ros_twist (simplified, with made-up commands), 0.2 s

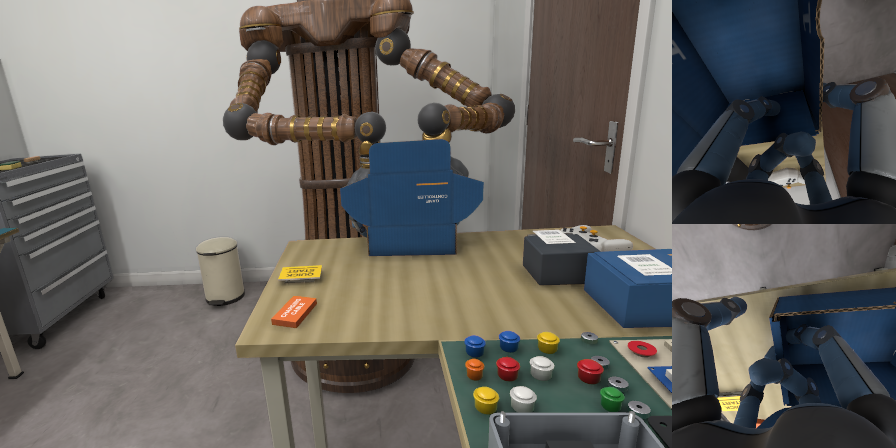R 627 146 47, 0 -4 -100, 80 60 -2, 32, tips 0 -80 179, 17 0 178, 1 -28 107, -19 2 179. L 621 364 61, 2 15 -99, -86 -51 -9, 19, tips 0 64 178, 23 2 181, 0 25 114, -10 -6 176. Base. Camera 1779 181 440, -95 -11 -31, -9 99 -8

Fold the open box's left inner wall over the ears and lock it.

right_twist: {linear: {x: 0.000, y: 0.000, z: 0.000}, angular: {x: 0.00, y: 0.00, z: 0.00}}
right_gripper: {position: 0.036}
right_thumb: {thumb_x: 0.000, thumb_y: 0.000, thumb_z: 0.000}
right_index: {index_x: 0.000, index_y: 0.000, index_z: 0.000}
right_middle: {middle_x: 0.000, middle_y: 0.000, middle_z: 0.000}
right_ring: {ring_x: 0.000, ring_y: 0.000, ring_z: 0.000}
left_twist: {linear: {x: -0.021, y: 0.001, z: -0.005}, angular: {x: 0.04, y: -0.12, z: 0.58}}
left_gripper: {position: 0.003}
left_thumb: {thumb_x: 0.000, thumb_y: 0.000, thumb_z: 0.000}
left_index: {index_x: 0.000, index_y: 0.000, index_z: 0.000}
left_middle: {middle_x: 0.000, middle_y: 0.000, middle_z: 0.000}
left_ring: {ring_x: 0.000, ring_y: 0.000, ring_z: 0.000}
cmd_vel: {linear: {x: 0.000, y: 0.000}, angular: {z: 0.00}}
